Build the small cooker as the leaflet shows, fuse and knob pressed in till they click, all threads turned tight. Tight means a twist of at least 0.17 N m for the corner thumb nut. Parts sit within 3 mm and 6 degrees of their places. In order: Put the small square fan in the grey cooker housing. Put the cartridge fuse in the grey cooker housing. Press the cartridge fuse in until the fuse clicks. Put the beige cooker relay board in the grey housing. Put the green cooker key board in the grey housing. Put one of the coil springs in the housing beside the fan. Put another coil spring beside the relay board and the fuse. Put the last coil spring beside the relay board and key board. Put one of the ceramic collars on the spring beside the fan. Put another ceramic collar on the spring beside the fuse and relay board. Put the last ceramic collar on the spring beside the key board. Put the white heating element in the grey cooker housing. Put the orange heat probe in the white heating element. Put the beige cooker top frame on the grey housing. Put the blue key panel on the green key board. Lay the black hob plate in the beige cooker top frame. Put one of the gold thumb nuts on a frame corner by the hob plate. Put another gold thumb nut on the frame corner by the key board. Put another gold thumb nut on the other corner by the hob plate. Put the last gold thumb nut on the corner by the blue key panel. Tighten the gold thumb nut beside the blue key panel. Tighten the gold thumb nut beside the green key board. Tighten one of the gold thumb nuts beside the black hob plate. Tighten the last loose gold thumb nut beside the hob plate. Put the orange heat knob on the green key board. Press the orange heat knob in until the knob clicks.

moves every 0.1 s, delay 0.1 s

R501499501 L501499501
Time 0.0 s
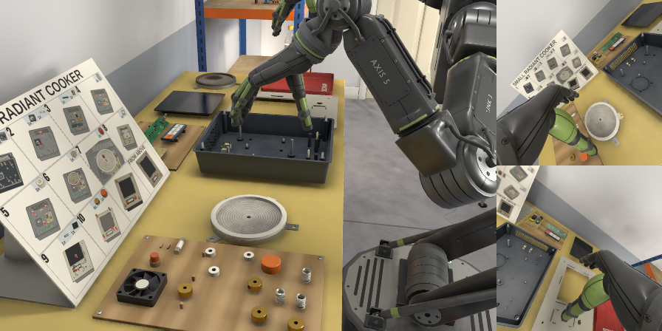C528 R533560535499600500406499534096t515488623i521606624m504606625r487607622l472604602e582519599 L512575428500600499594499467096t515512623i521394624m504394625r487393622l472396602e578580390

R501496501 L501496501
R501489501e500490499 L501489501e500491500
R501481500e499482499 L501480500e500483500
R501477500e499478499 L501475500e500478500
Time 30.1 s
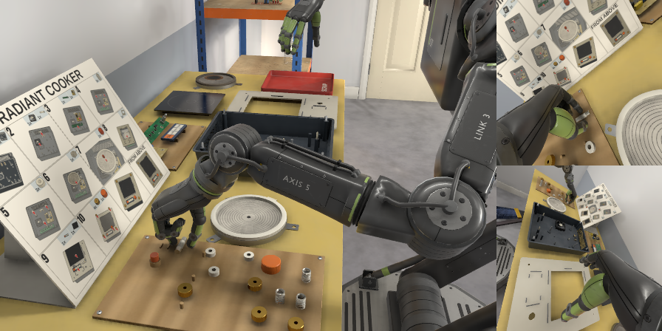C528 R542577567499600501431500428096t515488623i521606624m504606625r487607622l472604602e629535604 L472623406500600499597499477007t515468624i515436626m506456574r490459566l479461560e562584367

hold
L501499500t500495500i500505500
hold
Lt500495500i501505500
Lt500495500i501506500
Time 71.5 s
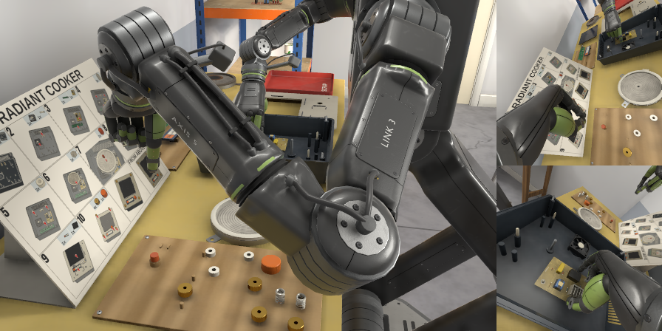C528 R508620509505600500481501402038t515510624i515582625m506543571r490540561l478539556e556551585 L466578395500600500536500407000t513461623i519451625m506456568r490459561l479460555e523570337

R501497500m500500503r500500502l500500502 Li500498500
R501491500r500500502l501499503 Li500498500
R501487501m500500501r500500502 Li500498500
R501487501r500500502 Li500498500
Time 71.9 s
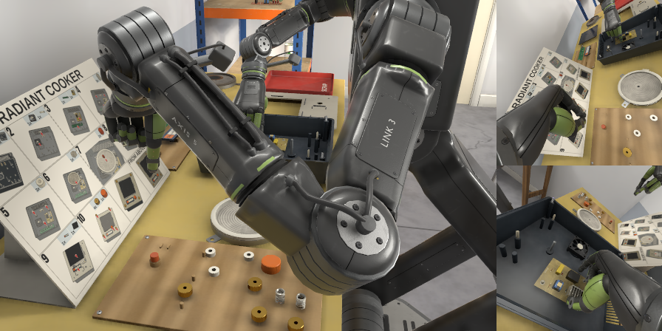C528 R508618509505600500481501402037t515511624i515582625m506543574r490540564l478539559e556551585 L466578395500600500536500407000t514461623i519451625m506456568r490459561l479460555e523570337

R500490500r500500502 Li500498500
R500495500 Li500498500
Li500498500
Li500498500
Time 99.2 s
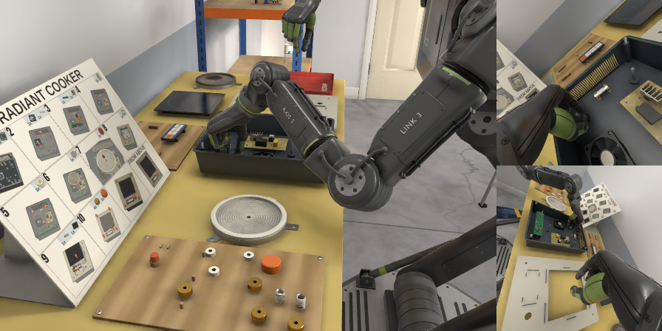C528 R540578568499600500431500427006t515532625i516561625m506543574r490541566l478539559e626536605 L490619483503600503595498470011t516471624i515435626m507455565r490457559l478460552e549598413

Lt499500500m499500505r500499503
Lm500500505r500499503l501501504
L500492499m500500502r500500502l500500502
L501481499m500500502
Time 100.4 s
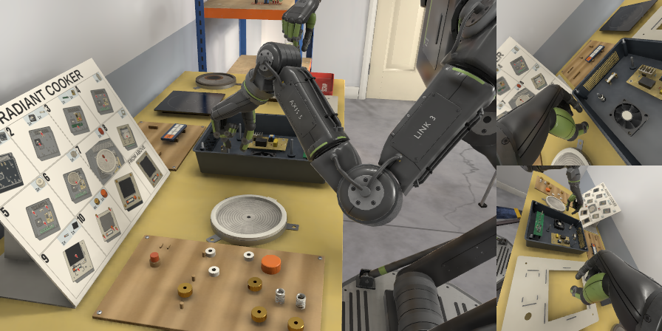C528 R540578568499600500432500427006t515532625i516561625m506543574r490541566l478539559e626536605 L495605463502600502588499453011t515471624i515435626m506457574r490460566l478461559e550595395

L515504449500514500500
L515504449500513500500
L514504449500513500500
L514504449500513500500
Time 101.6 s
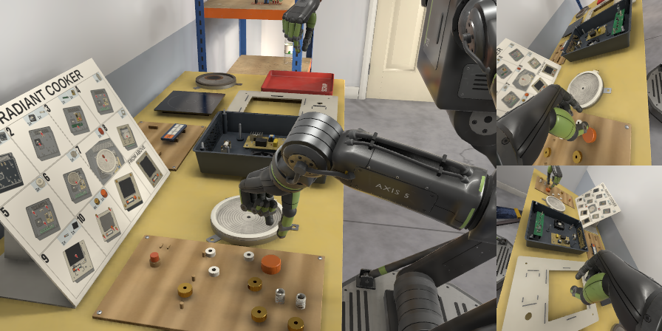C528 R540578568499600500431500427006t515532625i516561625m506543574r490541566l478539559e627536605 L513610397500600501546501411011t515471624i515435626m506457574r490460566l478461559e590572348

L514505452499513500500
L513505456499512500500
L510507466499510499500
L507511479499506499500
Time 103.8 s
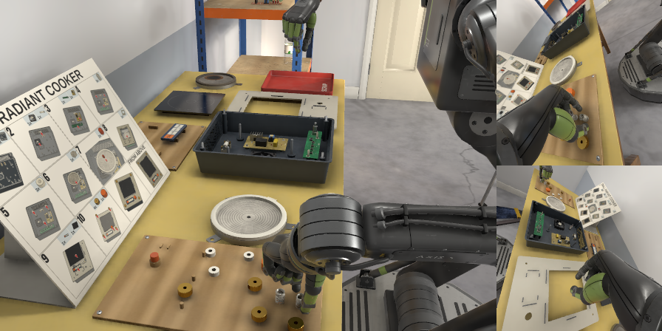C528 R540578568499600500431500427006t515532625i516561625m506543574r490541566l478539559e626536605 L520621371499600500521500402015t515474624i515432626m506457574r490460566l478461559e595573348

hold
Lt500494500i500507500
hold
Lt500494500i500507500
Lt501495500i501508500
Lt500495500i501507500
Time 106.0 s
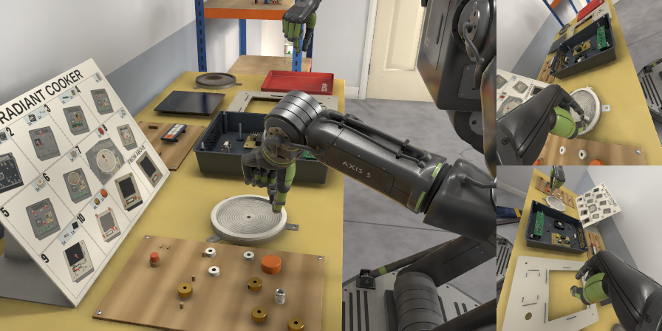C528 R540578568499600500431500427006t515532625i516561625m506543574r490541566l478539559e626536605 L512608418500600499528499404003t515467624i516442626m506456564r490460557l479460552e575573352

L491491554501498501500
L491492554500497501500t502491497r499499499
L491491554
L491491553501498500500
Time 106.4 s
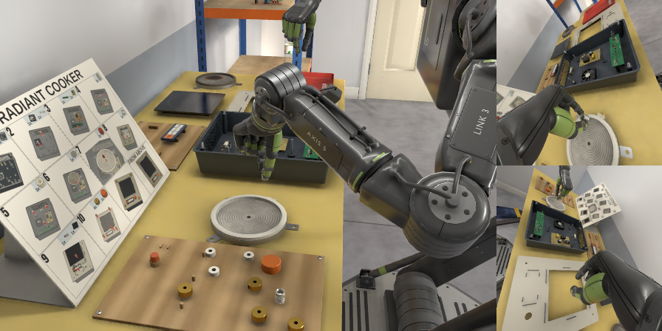C528 R540578568499600500431500427006t515532625i516561625m506543574r490541566l478539559e626536605 L508605442500600499531500405003t515467624i516442626m506455563r490459557l478459551e560582367

L492491553501498500500
L492492553500498500500
L492491552500498501500e475505549
L491491552500497501500
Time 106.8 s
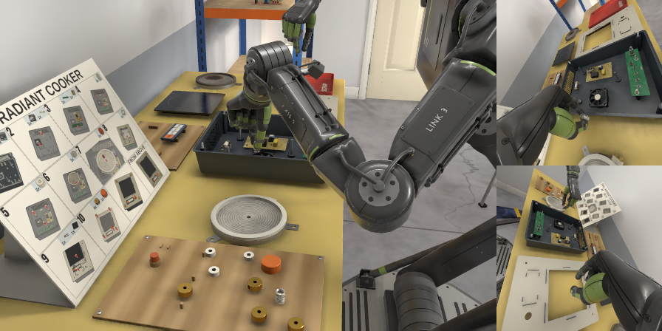C528 R540578568499600500431500427006t515532625i516561625m506543574r490541566l478539559e626536605 L505601466500600499534499406003t515467624i516442626m506455563r490458556l478459551e546586386

L491491553
L492491553501498501500
L492491552501497501500
L492492551
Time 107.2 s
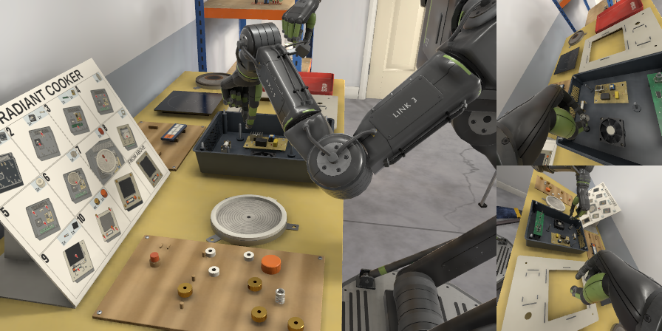C528 R540578569499600500431500427006t515532625i516561625m506543574r490541566l478539559e626536605 L501598489500600499537499407003t515467624i516442626m506455563r490458556l478459551e537585407

L492494550500498500500
L493503544501498500500
L494515534501498501500
L496523521
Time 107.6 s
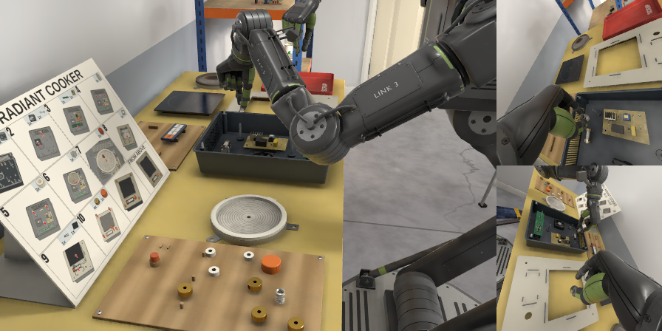C528 R540578569499600500431500427006t515532625i516561625m506543574r490541566l478539559e627536605 L497597511500600499540499408003t515467624i516442626m506455563r490458556l478459551e533581427

L499525509
L500519501
L500508498
hold
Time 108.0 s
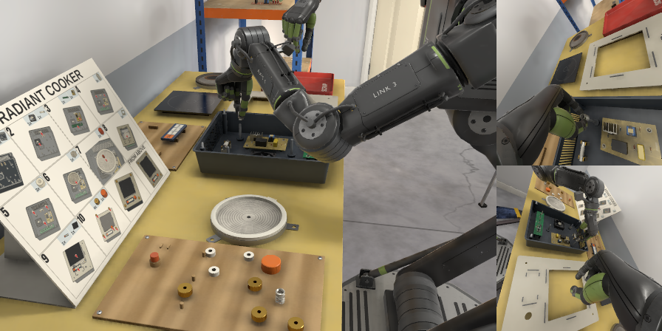C528 R540578569499600500431500427006t515532625i516561625m506543574r490541566l478539559e626536605 L496606517500600499541500409003t515467624i516442626m506455563r490458556l478459551e535583431

hold
L501499499
hold
L501499498
hold
L502499498
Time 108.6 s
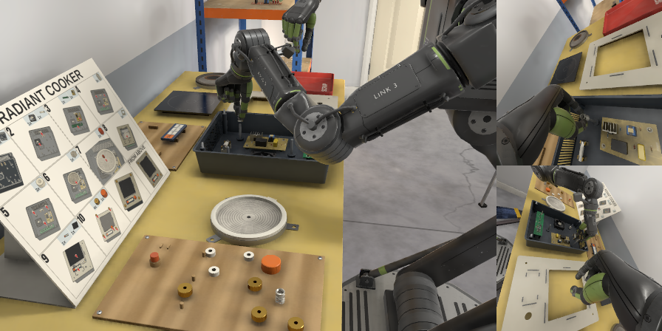C528 R540578569499600500431500427006t515532625i516561625m506543574r490541566l478539559e626536605 L496607517500600500541500409003t515467624i516442626m506455563r490458556l478459551e535584430

hold
hold
L500498499
L499500499
L499505500500500499500
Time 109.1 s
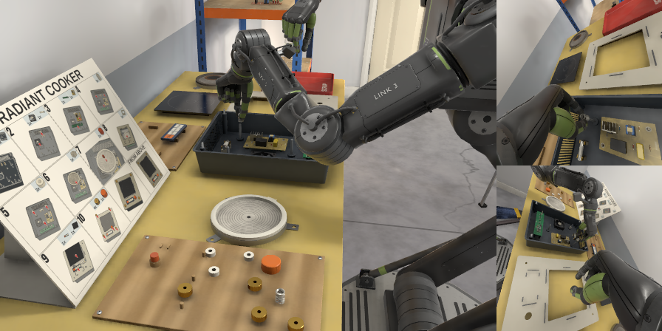C528 R540578569499600500431500427006t515532625i516561625m506543574r490541566l478539559e626536605 L496607517500600500541500409003t515467624i516442626m506455563r490458556l478459551e535584430

L499509500
L500509500
L500510499
L500514499
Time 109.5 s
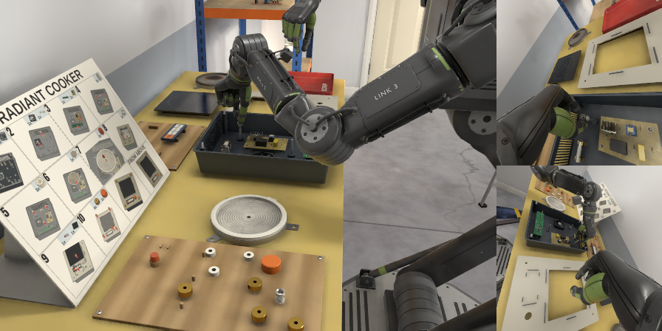C528 R540578569499600500431500427006t515532625i516561625m506543574r490541566l478539559e626536605 L496610517501600500541499409003t515467624i516442626m506455563r490458556l478459551e536584430

L500516499
L501517499
L501512499
hold
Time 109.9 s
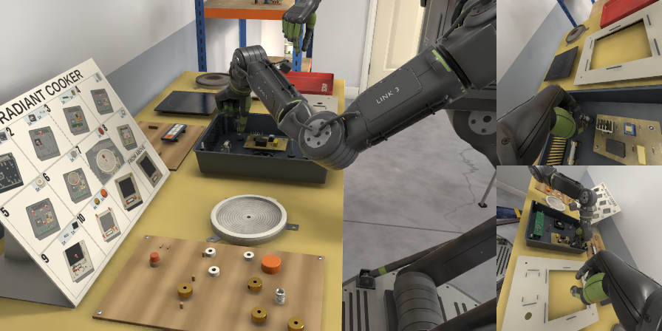C528 R540578569499600500431500427006t515532625i516561625m506543574r490541566l478539559e626536605 L496617517501600500541499409003t515467624i516442626m506455563r490458556l478459551e538587430

hold
hold
Lt500496499i501504499r500499500
Lt500501500i500501500r500500499
Lt500502500i500498500r500501500
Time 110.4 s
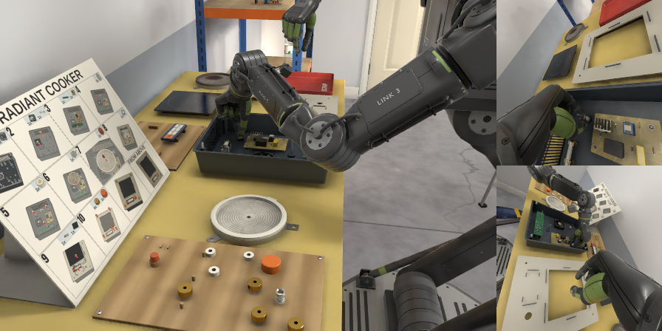C528 R540578569499600500431500427006t515532625i516561625m506543574r490541566l478539559e626536605 L496619517501600500541499409004t515467624i516442626m506455563r490458556l478459551e538587430

Lt500504500i499496500r500501500
Lt500505500i499493500m500500502r500501502l500501502
Lt500504500i499494500m500499504r500501504l501503503
Lt500501500m500500505r500501507l501502505
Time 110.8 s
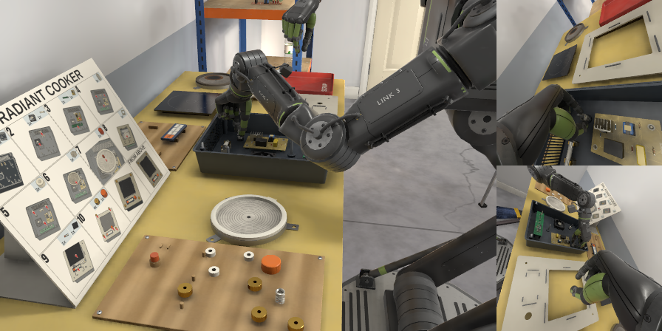C528 R540578569499600500431500427006t515532625i516561625m506543574r490541566l478539559e626536605 L496619517501600500541499409010t515471624i515438626m506455563r490459557l478459551e538587430

Lt500499500m500503506
Lm500503505
Lm500501505r500500502l500500502
L501492499r500500502
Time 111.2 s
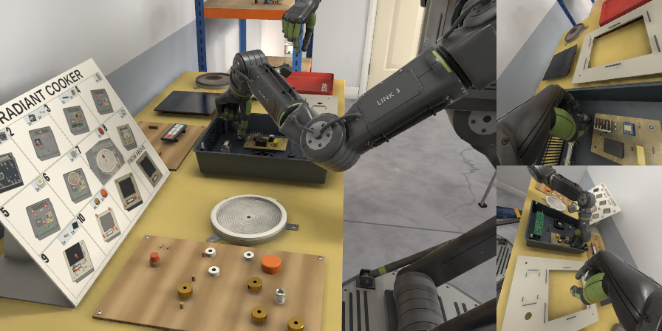C528 R540578569499600500431500427006t515532625i516561625m506543574r490541566l478539559e626536605 L496619517501600500541499409011t515472624i515434626m507457570r490460563l479461556e538587430

L501480499r500500502l500500502
L501469495m500499502r500500502
L502462487500501500500l501500502
L504468474500503500500
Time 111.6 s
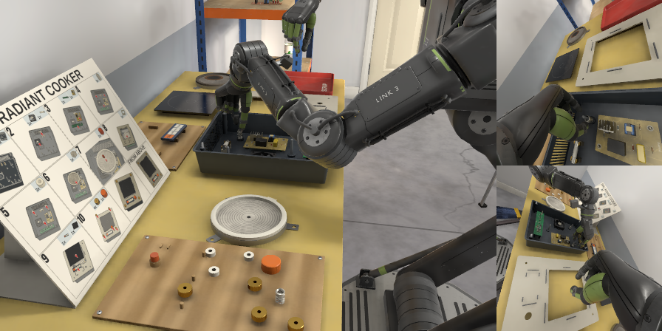C528 R540578569499600500431500427006t515532625i516561625m506543574r490541566l478539559e626536605 L496612516500600500541499409011t515472624i515434626m507457573r490460565l478461558e536585430

L506483458500506500500
L507496447500507499500
L508501445500507499500
L508502445500507500500
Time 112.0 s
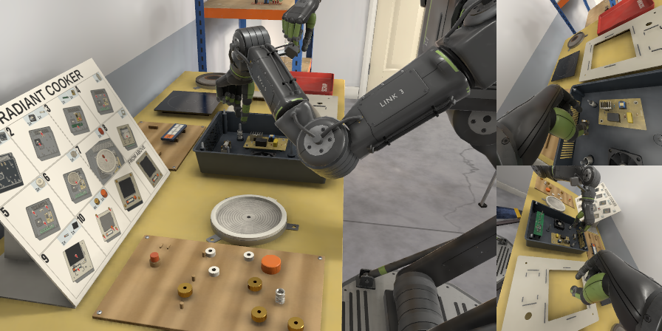C528 R540578568499600500431500427006t515532625i516561625m506543574r490541566l478539559e626536605 L498603501500600500535500406012t515472624i515434626m507456574r490460566l479461560e535585417

L508502445500507500500
L508501444500507499500
L507501444500507499500
L507502445500507499500
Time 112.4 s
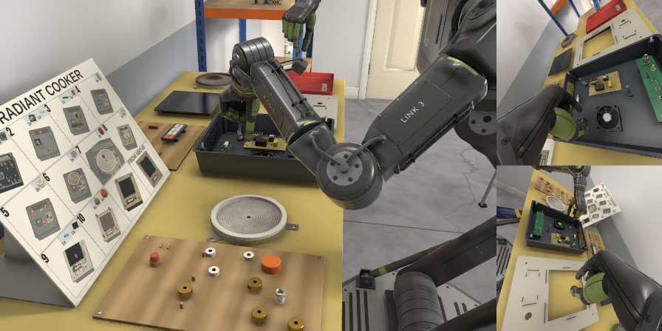C528 R540578569499600500431500427006t515532625i516561625m506543574r490541566l478539559e627536605 L501604477500600500525500403012t515472624i515434626m507456574r490460566l479461560e541587396

L507502445500507500500
L507501445500506500500
L507501445500506500500
L507501445500507499500
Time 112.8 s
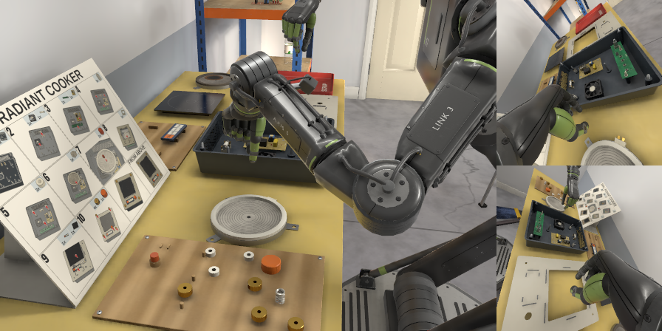C528 R540578569499600500431500427006t515532625i516561625m506543574r490541566l478539559e627536605 L503605453500600500515500401012t515472624i515434626m507456574r490460566l479461560e550584377

L508501445500507499500
L507502445499507500500
L507502445499506500500
L507502446500506500500e524483475
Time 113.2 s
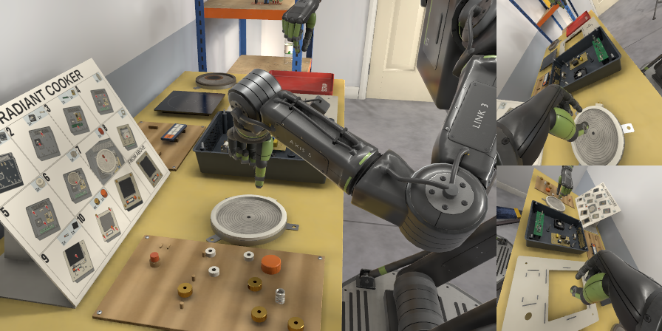C528 R540578568499600500431500427006t515532625i516561625m506543574r490541566l478539559e627536605 L506606430500600500505500400012t515472624i515434626m507456574r490460566l479461560e561577361

L507502445500507500500e523483478
L508501445500507500500
L507501445500507500500
L507502446499507500500
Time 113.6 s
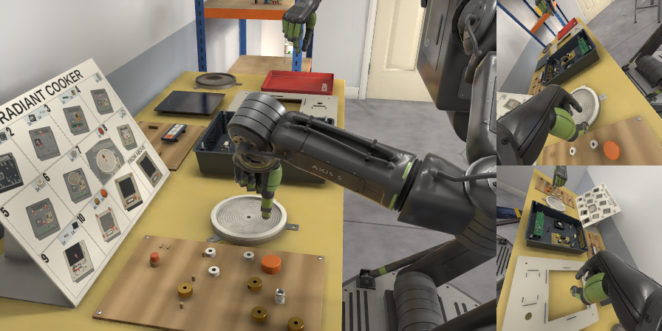C528 R540578568499600500431500427006t515532625i516561625m506543574r490541566l478539559e627536605 L509607406499600501495501400012t515472624i515434626m507456574r490460566l479461560e571568351

L507502446499507500500
L507505449499506500500
L506510454499506500500
L505516466499505500500
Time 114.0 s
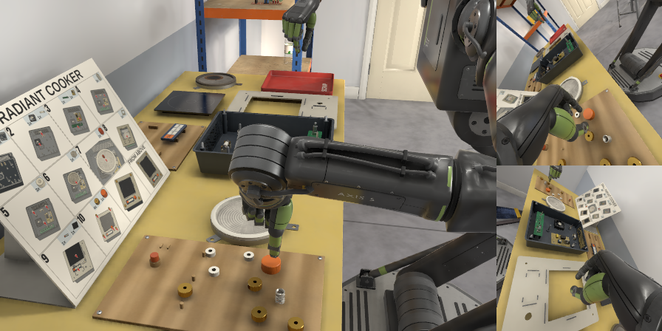C528 R540578568499600500431500427006t515532625i516561625m506543574r490541566l478539559e626536605 L512608383499600501485500401012t515472624i515434626m507456574r490460566l479461560e577561346

L503520483
L501517494
L500508499
hold
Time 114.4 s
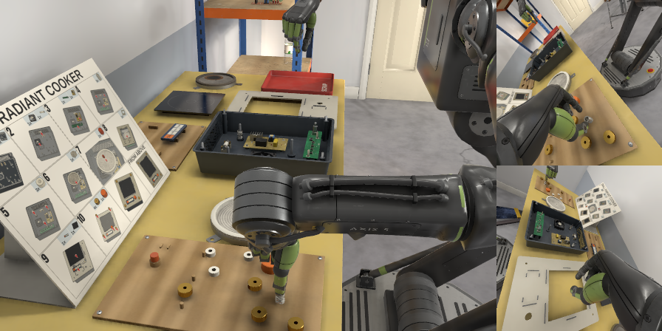C528 R540578568499600500431500427006t515532625i516561625m506543574r490541566l478539559e627536605 L513616373499600500481500402012t515472624i515434626m507456574r490460566l479461560e578562346

hold
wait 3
L500499501
hold
hold
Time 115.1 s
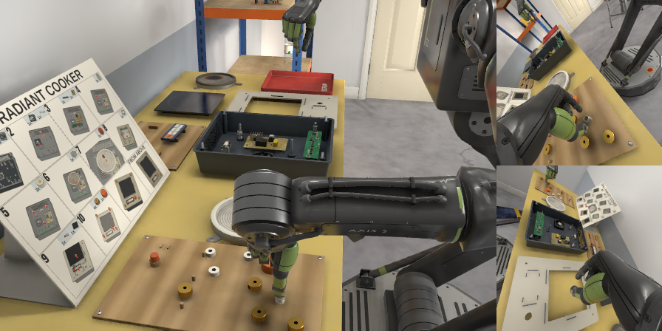C528 R540578568499600500431500427006t515532625i516561625m506543574r490541566l478539559e626536605 L513616374499600500481500402012t515472624i515434626m507456574r490460566l479461560e578562346

hold
L499505501501501499500t500503500i500498499
L499511501
L500513501i500498500
L500510500
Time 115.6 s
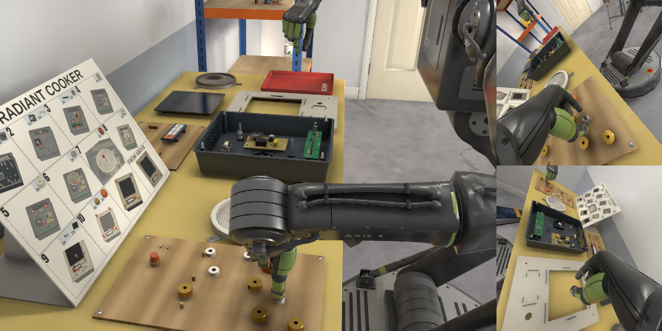C528 R540578568499600500431500427006t515532625i516561625m506543574r490541566l478539559e626536605 L513618374500600501480501402014t515474624i515433625m507456574r490460566l479461560e577564347

L500506501
hold
hold
hold
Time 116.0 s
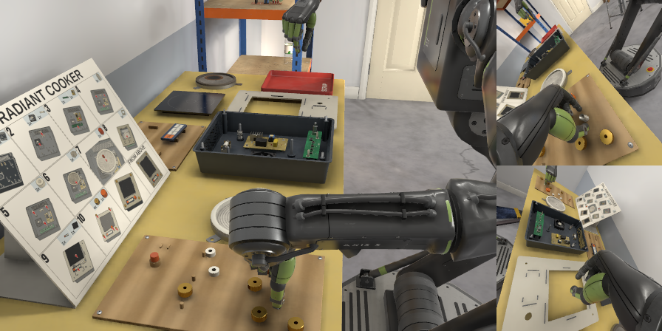C528 R540578568499600500431500427006t515532625i516561625m506543574r490541566l478539559e626536605 L513621374500600501480501402016t515475624i515432626m507456574r490460566l479461560e576566348

Lt500495500i500506500
hold
Lt500495500i500506500
Lt500496500i501506500
Lt500496500i501506500
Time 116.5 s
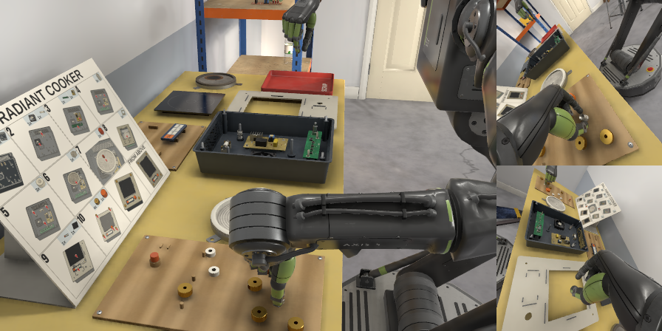C528 R540578568499600500431500427006t515532625i516561625m506543574r490541566l478539559e626536605 L513621374500600501480501402008t515470624i515438626m507456574r490460566l479461560e576566348

Lt500496500i501506500
Lt500501500
Lt501496499i501505498m500500499r500500499l500500499
Lt501491497i501509496m500500497r500500497l500500497
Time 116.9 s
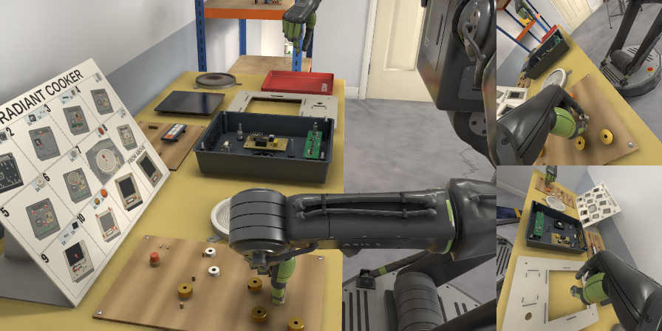C528 R540578568499600500431500427006t515532625i516561625m506543574r490541566l478539559e626536605 L513621374500600501480501402005t515469625i516442626m507456574r490460566l479461560e576566348

Li501507497l501500497
L501493501t501490497i501508497m500500497r500500497
L501482503i501508498m500500497r500500497l501499497
L502478514m500500497
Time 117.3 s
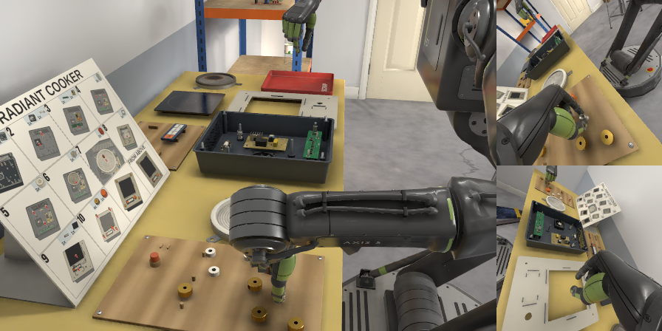C528 R540578568499600500431500427006t515532625i516561625m506543574r490541566l478539559e626536605 L513619374500600501480501402003t515467624i516443625m507456571r490460563l479461557e577566348

L504483532501499500500m500500497r500500497
L506488546501498500500i502509497m500500497r500500497l500500498
L506490552500497500500
L506490553500497500500t501492498m500500497r500499497l500500498
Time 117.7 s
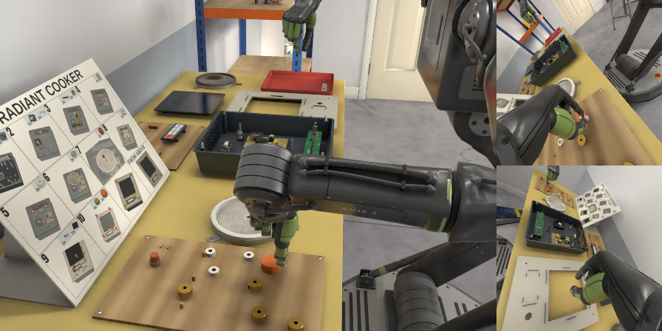C528 R540578568499600500431500427006t515532625i516561625m506543574r490541566l478539559e626536605 L515613389500600501482501402003t515467624i516443626m507456567r490460559l479460554e577564347

L506489553501497500500
L507489553501497500500m500500497l500499499
L507490553
L506490553501498500500t501491498m500499498r500499499l500499499
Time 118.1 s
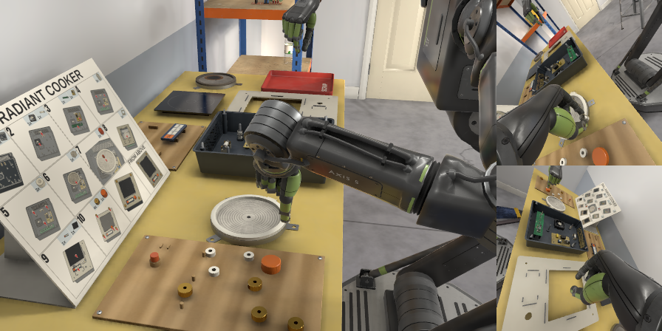C528 R540578568499600500431500427006t515532625i516561625m506543574r490541566l478539559e626536605 L517609412500600500486500401003t515467624i517443626m507456564r490460557l479460552e574569350

L506490553501497500500
L507490553500497500500
L507490552500497500500r499498499l500499499
L507489552501497500500
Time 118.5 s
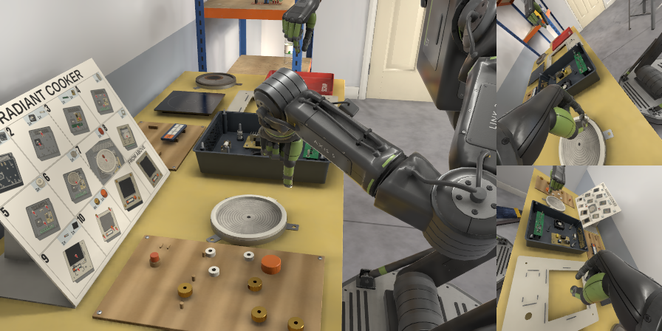C528 R540578568499600500431500427006t515532625i516561625m506543574r490541566l478539559e626536605 L520605435500600500490500401003t515467624i517443626m507455563r490459556l478459551e565577359

L506490552501497500500
L507490552
L507490552500498500500
L507490552500497500500
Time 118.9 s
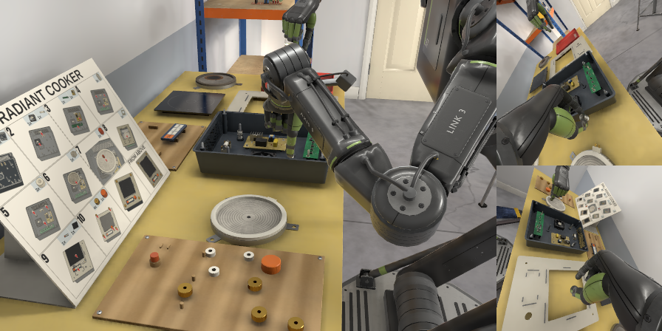C528 R540578568499600500431500427006t515532625i516561625m506543574r490541566l478539559e626536605 L523601458500600501493501400003t515467624i517443626m507455563r490457556l478458550e553584373

L507490552500497500500
L507491551501497500500
L506493549501497500500t502491497
L506502543
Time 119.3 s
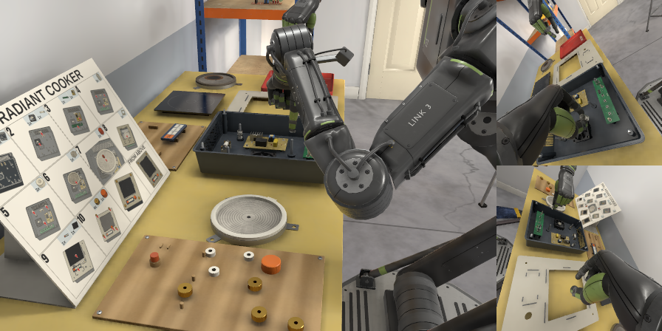C528 R540578569499600500431500427006t515532625i516561625m506543574r490541566l478539559e626536605 L526597480501600501498501400003t515467624i517443626m507455563r490457556l478458550e542587393

L505514533
L503522520501499501500
L502524508
L501518501
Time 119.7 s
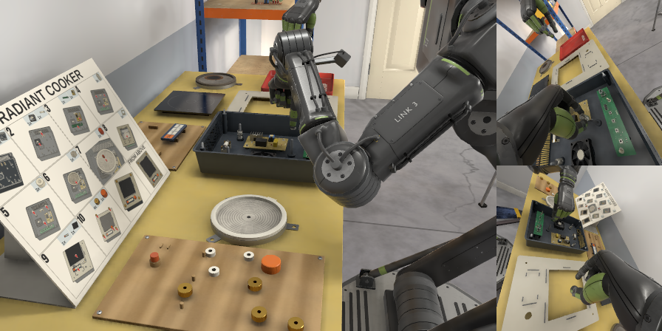C528 R540578569499600500431500427006t515532625i516561625m506543574r490541566l478539559e626536605 L527604493500600501500501400003t515467624i517443626m507455563r490457556l478458550e541590405

L501508499
L501501499500500500500
hold
hold
L500499499
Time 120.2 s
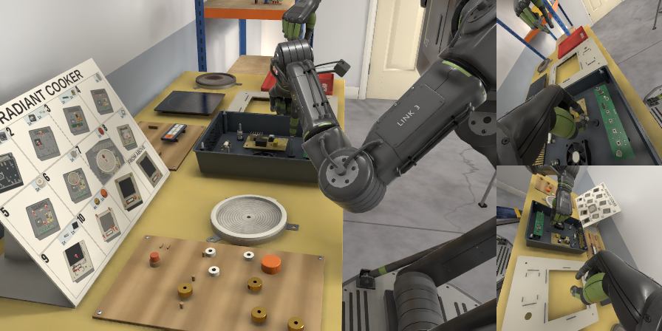C528 R540578569499600500432500427006t515532625i516561625m506543574r490541566l478539559e626536605 L528607494500600501500501400003t515467624i517443626m507455563r490457556l478458550e543592404

L500500499
L500503499501500501500
L500507498502500501500
L500509498
L500510499
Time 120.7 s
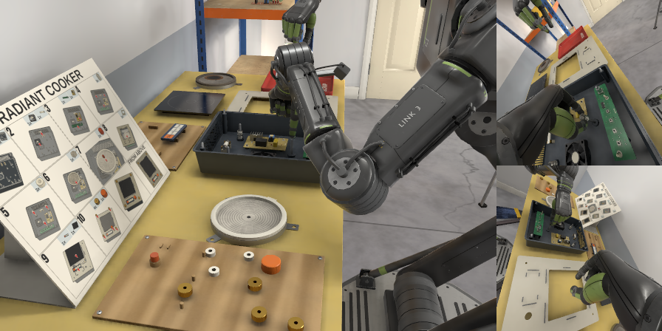C528 R540578569499600500431500427006t515532625i516561625m506543574r490541566l478539559e626536605 L527609493499600502500502400003t515467624i517443626m507455563r490457556l478458550e544593403

L501513499500500501500t503491498
L500515499
L500516499
L501515499
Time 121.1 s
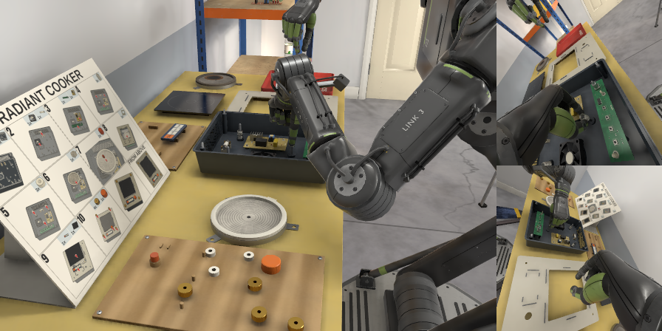C528 R540578569499600500431500427006t515532625i516561625m506543574r490541566l478539559e626536605 L527615493499600503500503400003t517467624i517443626m507455563r490457556l478458550e546594402

L501509499
hold
hold
hold
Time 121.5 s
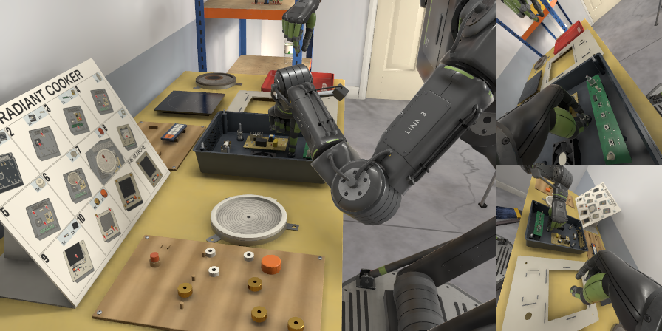C528 R540578569499600500431500427006t515532625i516561625m506543574r490541566l478539559e626536605 L527619493499600503500503400003t517467624i517443626m507455563r490457556l478458550e548596401

Lt500491497i500508497
hold
L501499498
hold
